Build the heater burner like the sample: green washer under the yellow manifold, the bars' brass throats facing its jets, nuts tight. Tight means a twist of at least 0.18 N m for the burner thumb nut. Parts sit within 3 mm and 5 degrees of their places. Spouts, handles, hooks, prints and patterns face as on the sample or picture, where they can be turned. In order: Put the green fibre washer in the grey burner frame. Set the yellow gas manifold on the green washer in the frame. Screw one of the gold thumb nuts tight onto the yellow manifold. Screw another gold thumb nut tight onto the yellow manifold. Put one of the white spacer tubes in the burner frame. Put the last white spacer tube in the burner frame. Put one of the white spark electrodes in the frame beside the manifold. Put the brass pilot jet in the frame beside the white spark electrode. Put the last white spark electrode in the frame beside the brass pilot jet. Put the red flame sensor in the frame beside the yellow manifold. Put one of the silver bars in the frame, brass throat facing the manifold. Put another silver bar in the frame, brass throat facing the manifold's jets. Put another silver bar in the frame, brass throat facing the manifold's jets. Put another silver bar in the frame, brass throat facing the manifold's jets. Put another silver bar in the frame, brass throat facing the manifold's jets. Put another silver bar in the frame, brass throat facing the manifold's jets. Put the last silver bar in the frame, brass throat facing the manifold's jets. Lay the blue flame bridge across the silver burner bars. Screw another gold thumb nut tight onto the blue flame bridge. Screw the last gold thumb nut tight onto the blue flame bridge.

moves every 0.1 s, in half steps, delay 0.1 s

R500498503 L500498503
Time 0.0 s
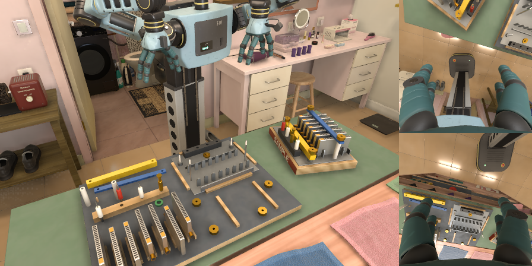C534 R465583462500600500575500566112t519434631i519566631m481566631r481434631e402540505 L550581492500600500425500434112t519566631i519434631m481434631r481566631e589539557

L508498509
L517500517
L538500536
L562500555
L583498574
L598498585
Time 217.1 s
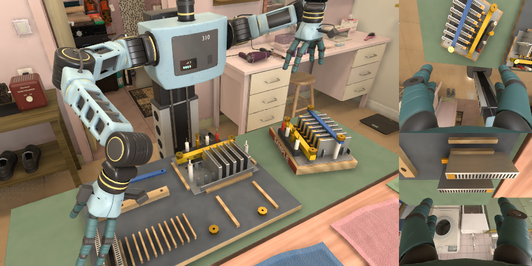C534 R437623336450583474545500411112t518435631i519565631m481565631r481435631e420560410 L586581468500600500415500447112t519566631i519434631m481434631r481566631e606552538

hold
hold
R500508503
R503518503
R503528503
R501528502
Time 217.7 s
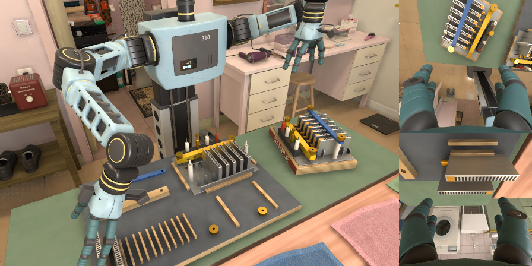C534 R438625336450583474545500411112t518435631i519565631m481565631r481435631e420560410 L586581468500600500415500447112t519566631i519434631m481434631r481566631e606552538

R501524502
R500518503t500505500i500495500m500495500r500504500
R500512503i500491500
Rt500505500i500496500m500495500r500504500
R500502503t500501500i500502499m500495500r500504499
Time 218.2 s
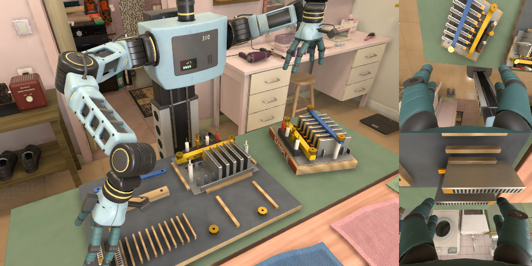C534 R438630336450582474545500411106t518439631i519561631m481561631r481438632e421562409 L586581468500600500415500447112t519566631i519434631m481434631r481566631e606552538

Rm500496500r500504500
Rr500504500
Rt500510502i500486503m500489502r500511503
Rt500520503i500471504m500475502r500525503
Rt500527503i500459502m500464500r500536501
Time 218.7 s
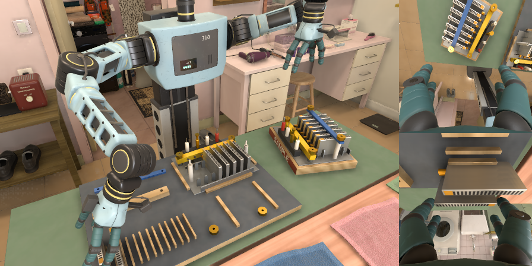C534 R438631336450583474545500411104t518441631i519561631m481552632r481447633e421562409 L586581468500600500415500447112t519566631i519434631m481434631r481566631e606552538

R500496503t500525502m500470499
R500492503t500524501i500463501m500484498r500516498
R500480503t500517501i500472502m500504500r500495499
R500466503t500512501i500479502m500516501r500484500
R500442503t500509501i500484502m500520501r500480500
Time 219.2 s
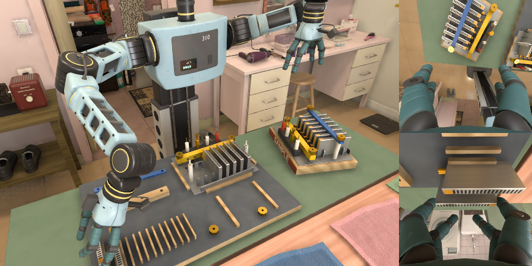C534 R438630336450583474545500411102t518443631i519560631m481522632r481476633e421562409 L586581468500600500415500447112t519566631i519434631m481434631r481566631e606552538

R500422503t500507502i500488502m500518500r500482500
R501406504500502500500t500506501i500490502m500514499r500486499
R502404509497506497500t500505501i500492502m500511499r500489499
R512410524493520488500t500505501i500493502m500508499r500492499
R523422540487538475500t500504501i500494501m500506499r500494499
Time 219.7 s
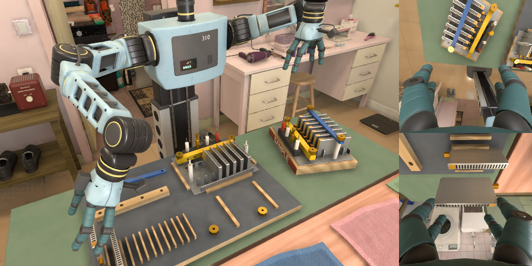C534 R438612337451583474543498410104t518441630i519561630m481548633r481451633e418555412 L586581468500600500415500447112t519566631i519434631m481434631r481566631e606552538

R541448565481564461500m500504499r500496499
R556474586476584450500t500505502i500492502m500501500r500499500
R568494600478600446500t500506501i500490502m500498500r500502500e462502517
R575500604484608443500t500507502e463502518
R578502605491614445500t500510502i500485503m500492501r500508501
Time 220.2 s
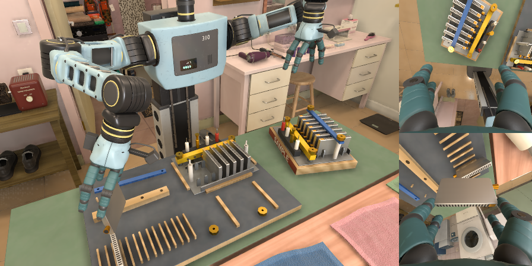C534 R449604353468593483487478403104t518441631i519561630m481551632r481448632e410554415 L586581468500600500415500447112t519566631i519434631m481434631r481566631e606552538

R582502604496616446500t500509502m500494501r500506501
R586500603503618451500t500508502i500488503m500497501r500503501
R589498600511618454500t500506501i500490502m500502500r500497500
R591496599519618458500t500505501i500492502m500505499r500495499
R593494595525618461500t500504501m500505499r500495499e490502506
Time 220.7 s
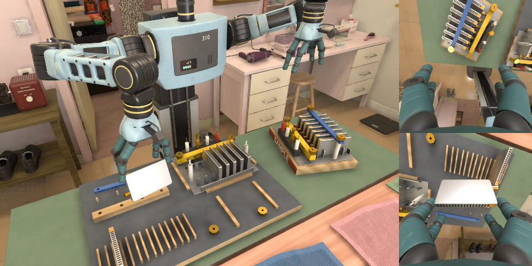C534 R467604375498600498413497450103t518441631i519561630m481546633r481452633e404556418 L586581468500600500415500447112t519566631i519434631m481434631r481566631e606552538

R593492592533618465500t500505501i500491502m500503499r500498499e495496504
R593490589540616467500t500506501i500490502m500500501
R592490585548616470500t500507502i500488503m500497501r500503501
R591488580553612473500m500498501r500502501
R587492576559608477500i500489503m500499500
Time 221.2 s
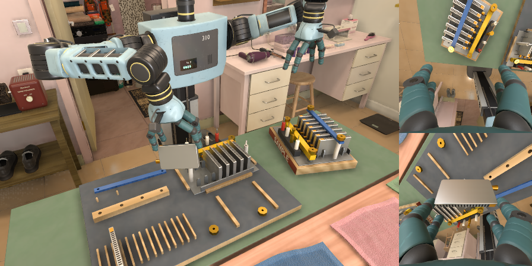C534 R486602393524596512406520528104t518441631i519561630m481549633r481449632e403556419 L586581468500600500415500447112t519566631i519434631m481434631r481566631e606552538

R580498571560600481500t500509502i500486503m500496500r500504501
R563524557554582486500t500513502i500479503m500490500r500510501
R546552542543558490500t500515501i500477503m500488500r500512500
R526578525528534492500t500514501i500478503m500492500r500508500e502518496
R512586514t500510502i500483503m500501500r500499500
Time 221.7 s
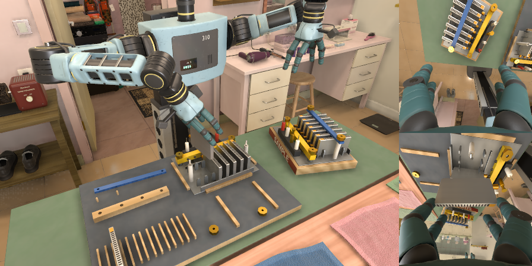C534 R503606407548584524451503587102t518442631i519561630m481539633r481459633e403560418 L586581468500600500415500447112t519566631i519434631m481434631r481566631e606552538

R502574506t500507502i500486503m500507500r500493500
R500552503t500506502i500489503m500510500r500490500
R498528501t500505501i500491502m500509499r500491499
Rt500505501i500492502m500508499r500492499
Rt500506501i500490502m500503499r500497499
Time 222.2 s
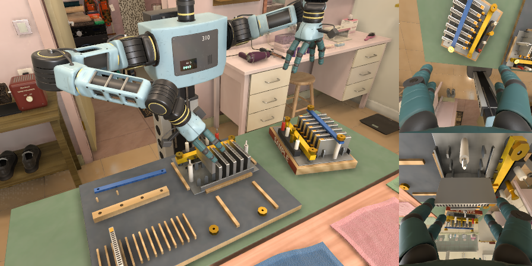C534 R504619408551582525455500589104t518441631i519561631m481547633r481451633e403562417 L586581468500600500415500447112t519566631i519434631m481434631r481566631e606552538

Rt500509501i500486502m500497500r500503500
Rt500511502i500483503m500493501r500507501
Rt500510502i500485503m500495501r500505501
R497502503t500507502i500488503m500500501r500499500
R496508501498500501500t500506501i500490502m500504499r500496499
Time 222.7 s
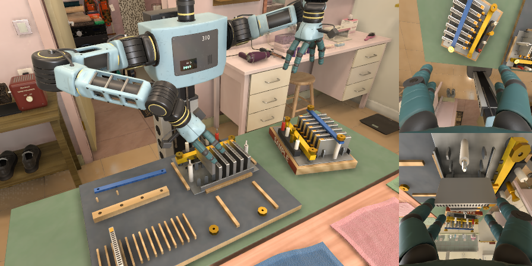C534 R504619408551582525455500589103t518442630i519561630m481544633r481454633e403562417 L586581468500600500415500447112t519566631i519434631m481434631r481566631e606552538

R496514501t500505501i500492502m500506499r500494499
R498518501m500505499r500495499
R498518501t500504501i500493501m500504499r500496499
R500520503i500493502m500503500
R498524501t500505501i500492502m500501500r500499500
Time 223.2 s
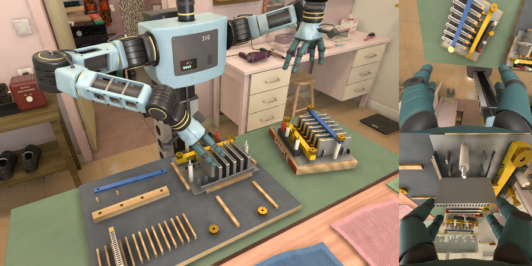C534 R503623408550583525455501589104t518441630i519561630m481551632r481448632e404563417 L586581468500600500415500447112t519566631i519434631m481434631r481566631e606552538

R500530503i500491502
R498532501t500507502i500489503m500497501r500503501
R498528501i500487503m500495501r500504501
R498518501t500508502r500505501
R500508503t500510502i500484503m500493501r500507501
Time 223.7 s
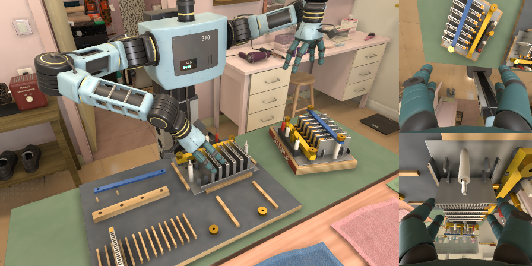C534 R503629408550583525455500589103t518441631i519561631m481549633r481449633e404565416 L586581468500600500415500447112t519566631i519434631m481434631r481566631e606552538

Rt500512502i500481503m500492500r500508500
Ri500482503r500506500
Rt500511502i500484503m500498500r500502500
Rt500507501i500489502m500502500r500498500
Rt500502501i500496501m500502500r500499500
R500498503t500499500i500501500m500502500r500498500
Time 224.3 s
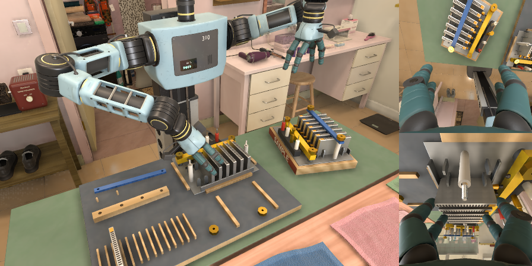C534 R503630408550583525455500589103t518441630i519560630m481542633r481456633e405565416 L586581468500600500415500447112t519566631i519434631m481434631r481566631e606552538

R500494503t500497500i500503500m500503500r500496500
R498490501t500496500i500505500m500506500r500494500
R498482501t500493501i500505501m500518500r500484500
R498470501t500496501m500518499r500484499
R492448496493490501500t500499500i500500501m500515498r500487498
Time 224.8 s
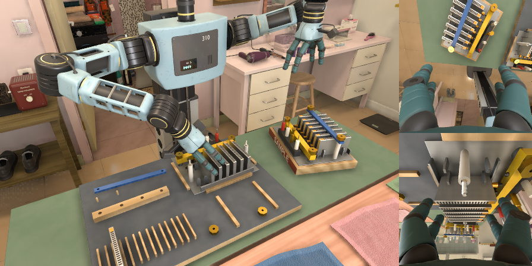C534 R503628408550583525455501589112t518433631i519566631m481554634r481445634e404564416 L586581468500600500415500447112t519566631i519434631m481434631r481566631e606552538

R484434487484478503500t500502500r500493498
R466442469467452504500
R449466452452428509500i500499500m500502499e501482502
R434490438444406511500e504486499
R427504428442396515500e507490496
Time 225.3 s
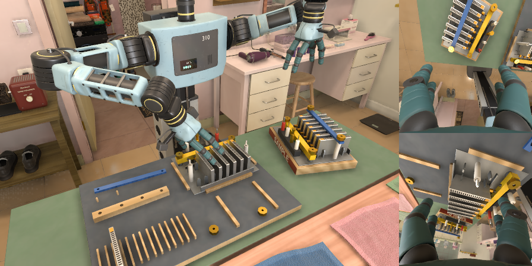C534 R495618400539590519425519563112t518435631i519565631m481564631r481436632e403561418 L586581468500600500415500447112t519566631i519434631m481434631r481566631e606552538

R422512422446390517500m500501500e509494495
R419512419451388520500r500499500e510494494
R419510416457386523500
R419510414462386527500
R420508411468384530500
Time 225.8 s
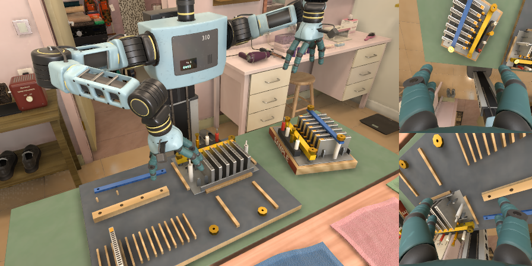C534 R478620381515599508404516479112t518435631i519565631m481566631r481435631e405560417 L586581468500600500415500447112t519566631i519434631m481434631r481566631e606552538

R419508406473384533500
R422504404481382537500e536488483
R423502403488382539500
R428500399494382542500
R429500397499384543500
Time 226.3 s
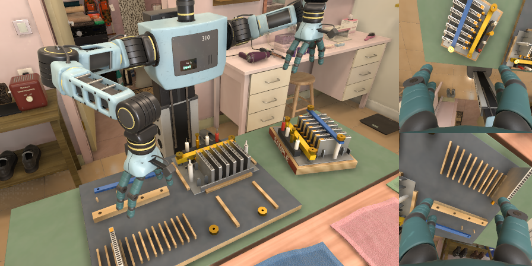C534 R463621362491599496448492415112t518435631i519565631m481566631r481435632e410559414 L586581468500600500415500447112t519566631i519434631m481434631r481566631e606552538

R435500398505386546500
R438498401509392548500
R448500413512406545500
R458502428512422539500
R474512454510448528500
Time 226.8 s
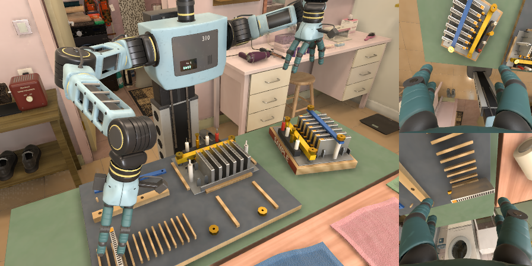C534 R450621340467593484527493404112t518435631i519565631m481566631r481435632e421559410 L586581468500600500415500447112t519566631i519434631m481434631r481566631e606552538

R487518475504470517500
R495516491
R496508498
hold
hold
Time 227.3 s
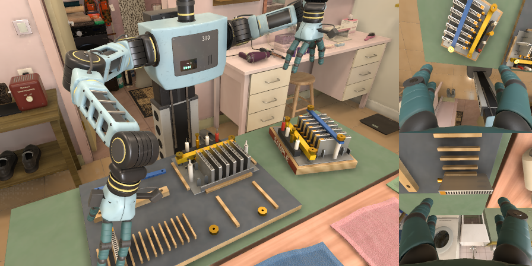C534 R447624335461590480544500410112t518435631i519565631m481566631r481435632e427561408 L586581468500600500415500447112t519566631i519434631m481434631r481566631e606552538

R500500503
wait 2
R500508503
R501518502
R501526502
R501528502
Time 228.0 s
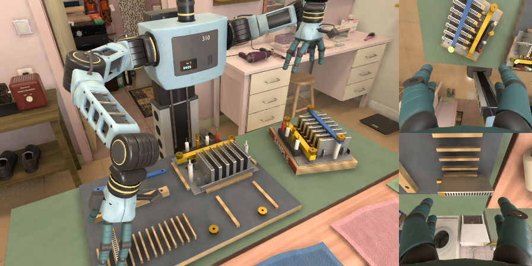C534 R447625335461590480544500410112t518435631i519565631m481566631r481435632e427562408 L586581468500600500415500447112t519566631i519434631m481434631r481566631e606552538

R501524502
R501518502t500505500i500495500m500495500r500505500
R500510503r500509500
R500506503t500505500r500504500
Rt500499500i500496500m500496500r500503499
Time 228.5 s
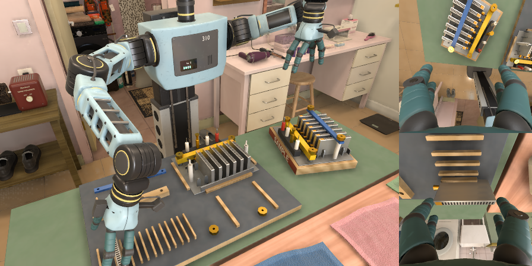C534 R448631334461590480544500410107t518439631i519561631m481561631r481441632e428564408 L586581468500600500415500447112t519566631i519434631m481434631r481566631e606552538

Ri500501500m500496500r500503499
R500500503m500496499
Rt500511502i500486503m500489502r500511502
Rt500521503i500471503m500475503r500524503
Rt500528502i500459501m500465501r500535501
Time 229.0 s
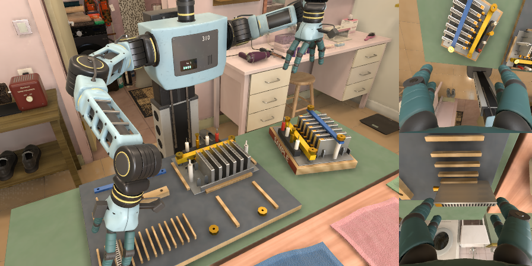C534 R448631334461590480544500410106t518439631i519561631m481555631r481445631e428564408 L586581468500600500415500447112t519566631i519434631m481434631r481566631e606552538

R500496503m500471499r500529499
R500490503t500524501i500462500m500483498r500517498
R500478503t500518502i500472502m500504500r500496500
R500460506t500513502i500479502m500516501r500484501e501478502
R507438515t500510502i500484502m500521501r500479501
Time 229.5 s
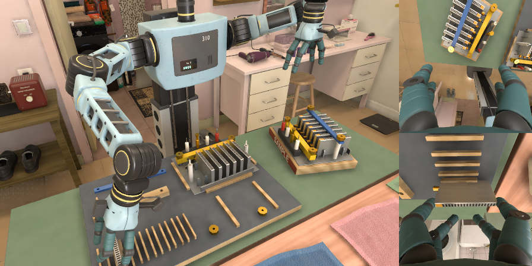C534 R448629334461590480544500410102t518442631i519560631m481525633r481475633e428563408 L586581468500600500415500447112t519566631i519434631m481434631r481566631e606552538

R516420528t500507501i500487502m500519500r500481500
R536420556t500505501i500489502m500515499r500485499
R554428583t500504501i500491502m500511499r500489499
R570440608m500507499
R580448623t500508502i500486503m500499500r500501500
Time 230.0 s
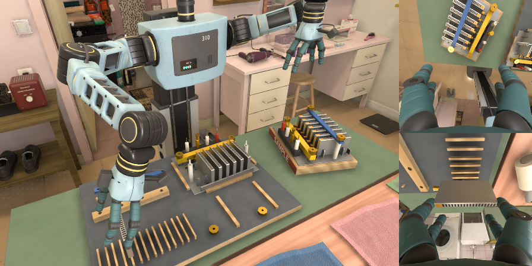C534 R453615342461590480545499411104t518441631i519561631m481548633r481452633e423555410 L586581468500600500415500447112t519566631i519434631m481434631r481566631e606552538

R585454629t500513502i500480503m500490500r500510500
R587456631t500518502i500471502m500482500r500518500
R587456631i500472502e525468502
R587456631t500513502i500479503m500496500r500504500e535466502
R587456631t500510502i500485503m500507500r500493500e547466500
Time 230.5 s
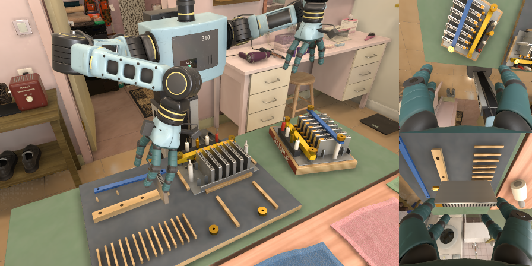C534 R472604372461590479545499411101t518442631i519559631m481535633r481465633e424548412 L586581468500600500415500447112t519566631i519434631m481434631r481566631e606552538

R585460629t500507502i500488502m500512500r500488500e558458504
R582476622t500505502i500490502m500512500r500487500e563454507
R571498610t500504501i500492502m500510499r500490499e565464506
R551534580t500504501i500494502m500508499r500492499e551490499
R530568548t500507501i500489502m500501500r500499500e536516490
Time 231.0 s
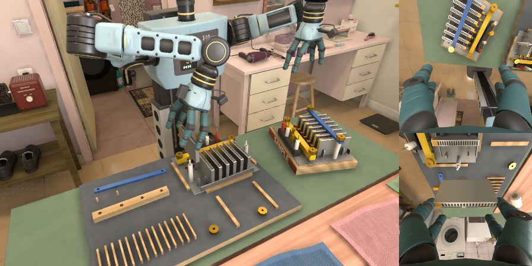C534 R489599398460589479545499411102t518441631i519559631m481549633r481451633e436540413 L586581469500600500415500447112t519566631i519434631m481434631r481566631e606552538

R512590521t500511502i500483503m500493501r500508501e524532485
R501596507t500514502i500476503m500486501r500514501e518536485
R498578501
R497556503t500513502i500479503m500494500r500506500
R500530503t500510502i500484503m500503500r500497500
